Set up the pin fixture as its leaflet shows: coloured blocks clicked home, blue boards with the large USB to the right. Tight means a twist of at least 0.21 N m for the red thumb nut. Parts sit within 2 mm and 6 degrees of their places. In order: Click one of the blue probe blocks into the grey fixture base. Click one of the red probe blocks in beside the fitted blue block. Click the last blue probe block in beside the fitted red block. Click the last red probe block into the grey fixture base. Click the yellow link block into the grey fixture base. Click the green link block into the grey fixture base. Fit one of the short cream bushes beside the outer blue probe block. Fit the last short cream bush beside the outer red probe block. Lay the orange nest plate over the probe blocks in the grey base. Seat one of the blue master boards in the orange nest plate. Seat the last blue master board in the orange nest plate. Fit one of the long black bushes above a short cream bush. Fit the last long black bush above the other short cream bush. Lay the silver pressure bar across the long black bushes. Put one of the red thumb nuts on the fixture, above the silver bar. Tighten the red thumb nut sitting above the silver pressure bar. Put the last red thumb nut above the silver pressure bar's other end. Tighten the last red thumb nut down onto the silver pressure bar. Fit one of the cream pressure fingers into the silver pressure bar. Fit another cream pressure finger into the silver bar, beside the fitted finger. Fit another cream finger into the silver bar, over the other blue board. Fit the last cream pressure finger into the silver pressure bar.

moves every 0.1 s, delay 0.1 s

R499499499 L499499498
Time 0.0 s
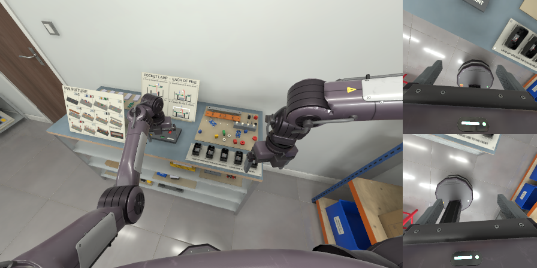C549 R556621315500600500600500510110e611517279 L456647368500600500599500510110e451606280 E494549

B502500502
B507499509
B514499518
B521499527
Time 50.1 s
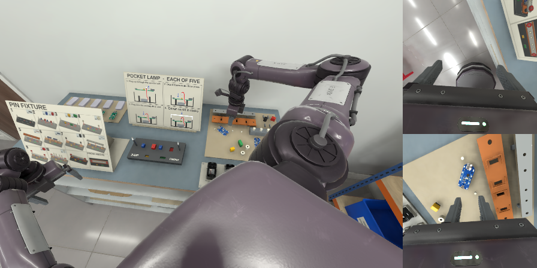C552 R547648387500600500541501591034e588554330 L374647299500600500565500576110e430605232 E451552

R551500516501505499500
R553501516500506499500
R551501516500505500500
R551501516501504500500
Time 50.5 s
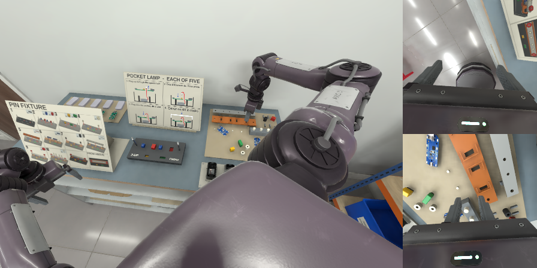C552 R570649395500600499548500588034e589555329 L374647299500600500565500576110e430606232 E451552

R552501516501504500500
R552501516500504500500
R551503515500504499500
R548506516501504499500
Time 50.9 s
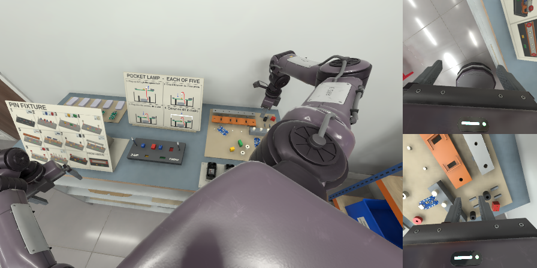C552 R590650402499600499553501585034e585554332 L373647299500600500565500576110e430606232 E451552

R542509514
R532512510501501499500
R518515503
R507516498
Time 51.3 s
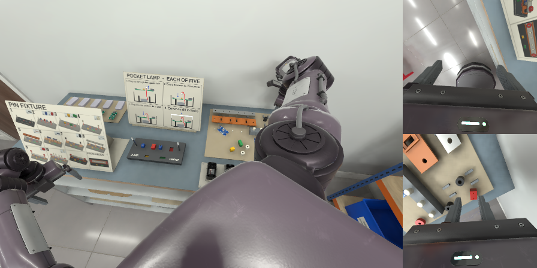C552 R609655408500600500556500583034e572561341 L373647299500600500565500576110e430606231 E451552

R502510497
hold
R499498498500500500500
R499498498
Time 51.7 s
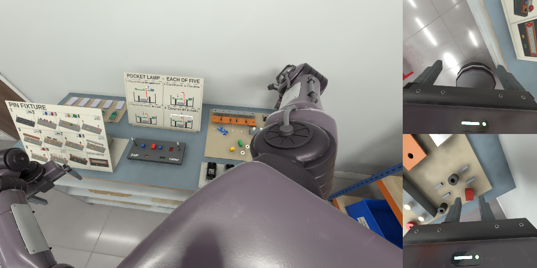C552 R610659409500600500556500583034e572563341 L373647299500600500565500576110e430606231 E451552

hold
R499500497
R499505497
R499511498501501500500
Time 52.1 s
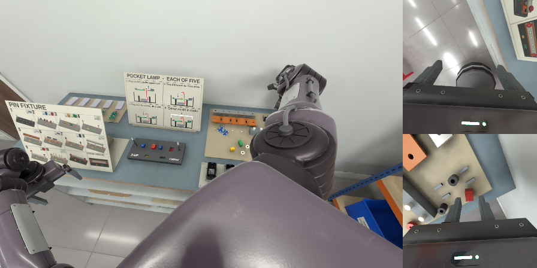C552 R610659409500600500556500583034e571563341 L373647299500600500565500576110e430606231 E451552

R499514498
R498514498
R498508498500500500500
hold
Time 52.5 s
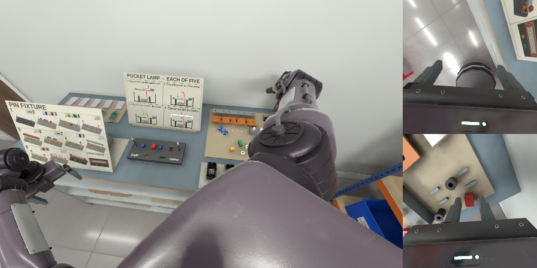C552 R610666409500600500556500583034e571568340 L373647299500600500565500576110e430606231 E451552

hold
R500497497500500500466
hold
hold
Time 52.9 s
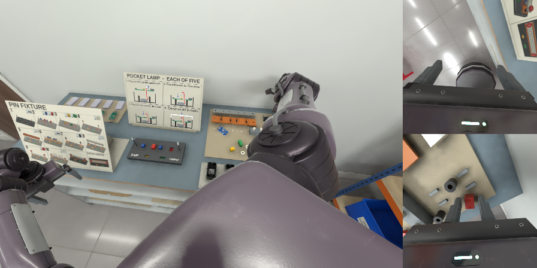C552 R610666409500600500556500583034e570569340 L373647299500600500565500576110e430606231 E451552

hold
hold
hold
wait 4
R498497496
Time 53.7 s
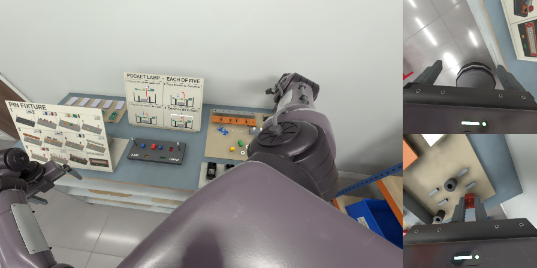C552 R610666409500600500556500583017e570569340 L373647299500600500565500576110e430606231 E451552

hold
hold
hold
R498489497
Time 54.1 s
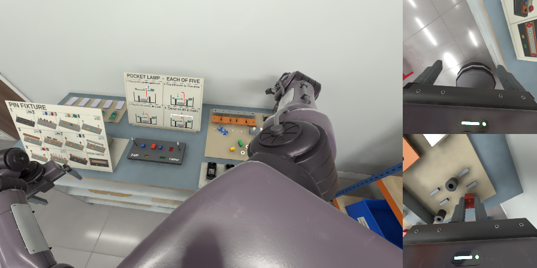C552 R609666408500600500556500583017e570568340 L373647299500600500565500576110e430606231 E451552

R496480497501500500500e501488502
R487476493501499500500e506480500
R474478487500496500500
R462481482499492500500
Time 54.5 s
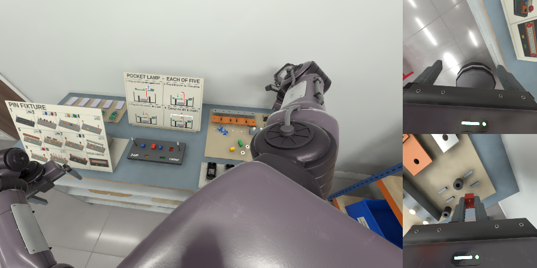C552 R605659407500600501555499583017e573562340 L373647299500600500565500576110e430606231 E451552

R455485479499488500500
R452489479499485500500
R451491480499483500500
R450493481500481501500
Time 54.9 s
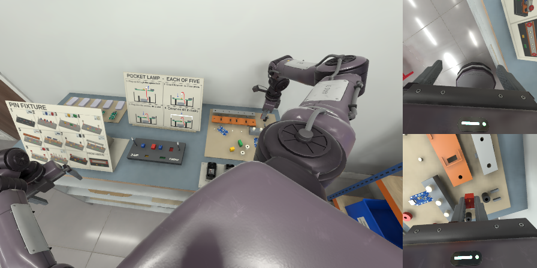C552 R583653399501600500535500594017e587552331 L373647299500600500565500576110e430606232 E451552

R450493480500479501500
R451493480500478500500
R452493480500477500500
R452493480500475500500
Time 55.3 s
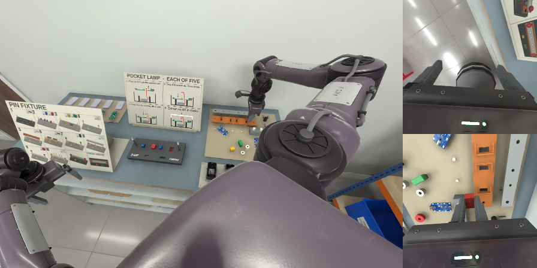C552 R562650391501600500502500600017e590552328 L373647299500600500565500576110e430605231 E451552

R452493480500475500500
R451494481499474500500
R451494481499474501500
R452493480500474501500
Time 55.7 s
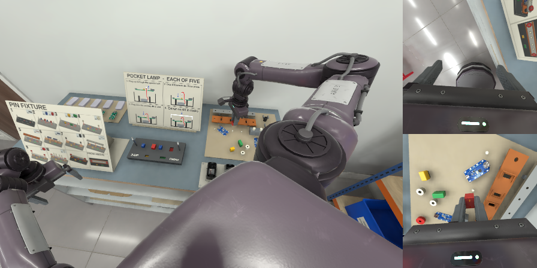C552 R540648383500600500463500593017e586552331 L374647299500600500565500576110e430606231 E451552

R452493480500474500500
R452493480500474500500
R451493480500474500500
R452493481500475500500e472501520
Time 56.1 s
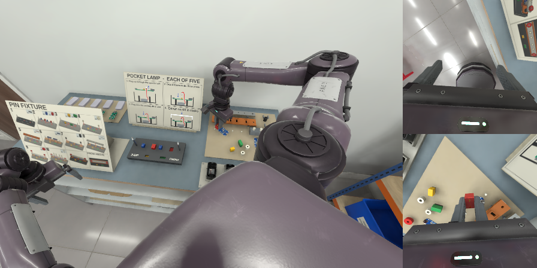C552 R519645374500600500430500571017e578553338 L374647299500600500565500576110e430606231 E451552

R452493481500477500500e468498519 Le498496501
R451493481500478501500e466497520
R452493480500479500500
R452493480500480500500
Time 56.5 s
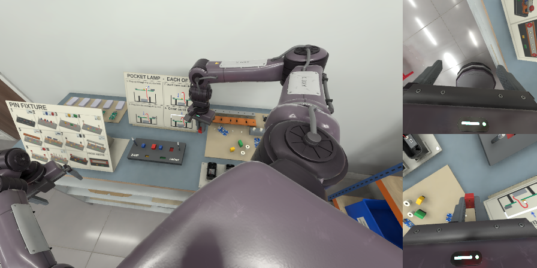C552 R500643368500600500411500546017e568552344 L374647299500600500565500576110e430605231 E451552

R452494480500482500500
R451496480500484501500
R452500480500486501500e451492509 Le497498501
R457511482500490500500e451491506
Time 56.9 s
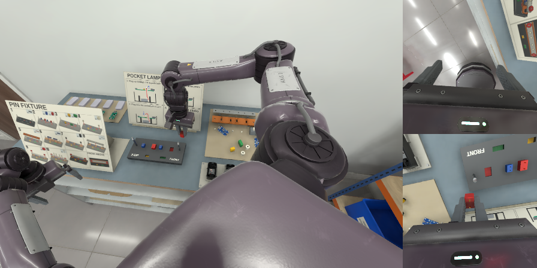C552 R479642359500600500402500521017e551552350 L374647299500600500565500576110e431606231 E451552

R464520486500494500500e456500503
R478528490500497500500
R492530496
R499525498
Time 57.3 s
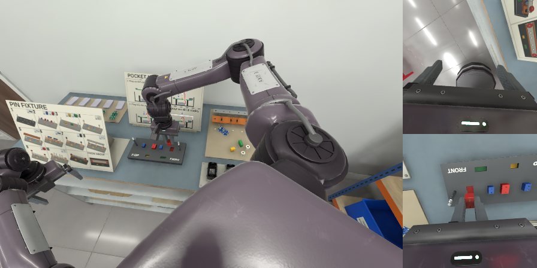C552 R466652355501600500401501513017e534552351 L374647299500600500565500576110e431606232 E451552

R501518499
R501509499
hold
Re498505500
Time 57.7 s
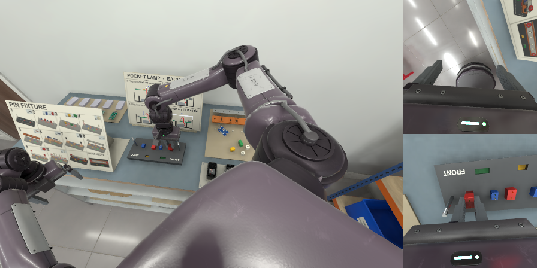C552 R466659355500600500401500513017e531556351 L374647299500600500565500576110e431606231 E451552

hold
hold
hold
hold
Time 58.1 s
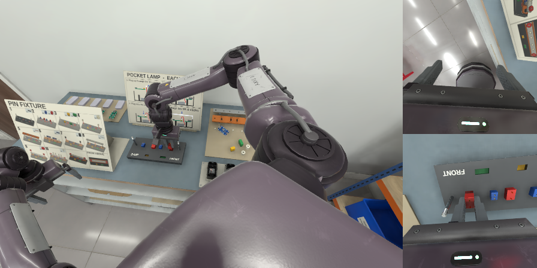C552 R466657355500600500401500513017e532555351 L374646299500600500565500576110e431605232 E451552

R501500499
R501500500
R501500500
hold
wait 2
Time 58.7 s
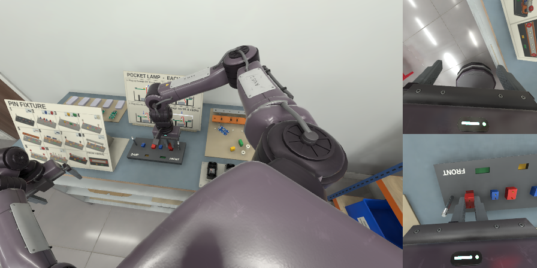C552 R466658355500600500401500513017e532556351 L374646299500600500565500576110e431605232 E451552

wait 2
R500502499500499500500
R500504500
R501505499
R501505498
R500506499
